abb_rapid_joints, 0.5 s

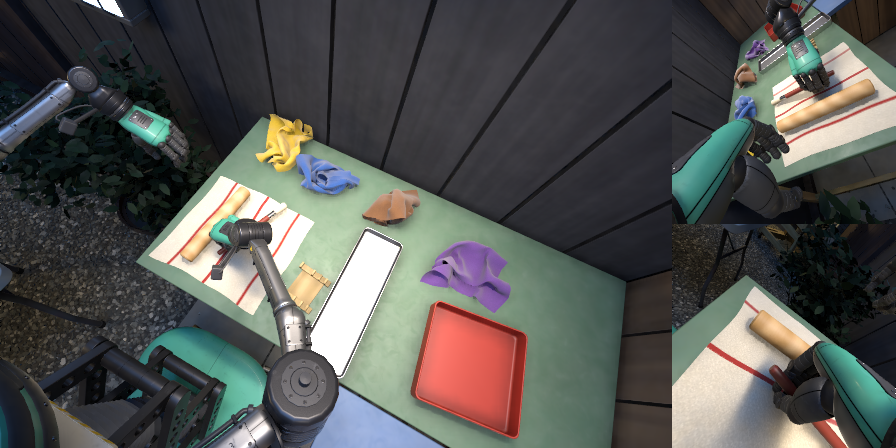R joints 68 33 -92 83 -83 42 133, 465 -18 780, 0 1 -100, 9 100 1, 0, tips 14 41 123, 21 53 125, 4 51 124, -12 56 121, -28 53 109. L joints 55 35 -37 66 84 -84 -66, 567 216 900, -1 0 -100, -16 99 0, 46, tips 15 -16 124, 21 -77 125, 4 -77 125, -12 -78 122, -27 -80 109. Torso joints 285. Base. Camera 307 -365 1560, 41 15 -90, 45 -89 5
T_ROB_R: MoveAbsJ [68.2,33.4,-92.0,83.4,-82.9,41.9,132.5], vmax, fine, tool0;
T_ROB_R: g_MoveTo 0.0;
T_ROB_R: Set_thumb [14.3,41.0,123.3];
T_ROB_R: Set_index [21.3,52.9,125.5];
T_ROB_R: Set_middle [3.7,51.3,124.4];
T_ROB_R: Set_ring [-12.0,55.8,121.1];
T_ROB_R: Set_little [-27.9,53.0,109.5];
T_ROB_L: MoveAbsJ [55.3,35.0,-37.4,66.3,84.1,-84.0,-66.4], vmax, fine, tool0;
T_ROB_L: g_MoveTo 46.1;
T_ROB_L: Set_thumb [15.1,-16.2,124.1];
T_ROB_L: Set_index [21.0,-77.3,125.2];
T_ROB_L: Set_middle [4.1,-77.3,125.1];
T_ROB_L: Set_ring [-12.4,-78.3,121.6];
T_ROB_L: Set_little [-27.4,-80.4,109.0];
Set_torso [285.0];
Set_base [0.0,0.0,0.0];

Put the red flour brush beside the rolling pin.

T_ROB_R: MoveAbsJ [68.2,33.4,-92.0,83.4,-83.0,41.8,132.6], vmax, fine, tool0;
T_ROB_R: g_MoveTo 30.3;
T_ROB_R: Set_thumb [15.2,23.2,124.4];
T_ROB_R: Set_index [21.5,69.8,125.4];
T_ROB_R: Set_middle [3.7,68.5,124.6];
T_ROB_R: Set_ring [-12.0,69.9,121.0];
T_ROB_R: Set_little [-27.9,71.1,109.5];
T_ROB_L: g_MoveTo 45.6;
T_ROB_L: Set_thumb [15.3,-16.1,124.1];
T_ROB_L: Set_index [21.0,-77.4,125.1];
T_ROB_L: Set_middle [4.1,-77.8,124.9];
T_ROB_L: Set_ring [-12.4,-78.1,121.6];
T_ROB_L: Set_little [-27.3,-80.6,109.0];
